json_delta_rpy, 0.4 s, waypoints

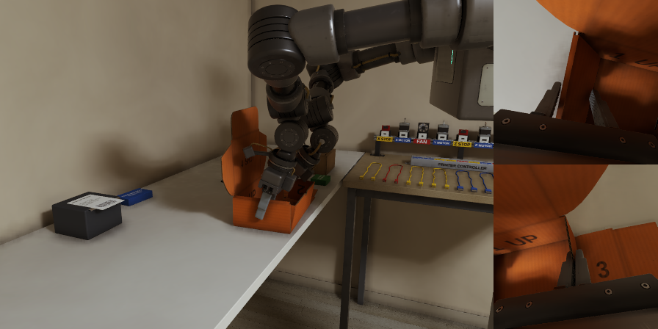R 524 -154 842, 63 -4 -77, -7 -100 0, 2. L 516 52 848, 32 -3 -95, -7 -100 1, 49. Base. Camera 285 958 1191, 28 -93 -23, -96 -29 0

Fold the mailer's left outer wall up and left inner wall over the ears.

{"right": {"position": {"x": 0.8, "y": -0.2, "z": -15.0}, "rotation": {"roll": -0.3, "pitch": -1.5, "yaw": 0.1}, "grip": 0.00}, "left": {"position": {"x": 9.7, "y": 13.7, "z": -19.5}, "rotation": {"roll": 0.2, "pitch": -4.2, "yaw": 0.2}, "grip": 0.09}}
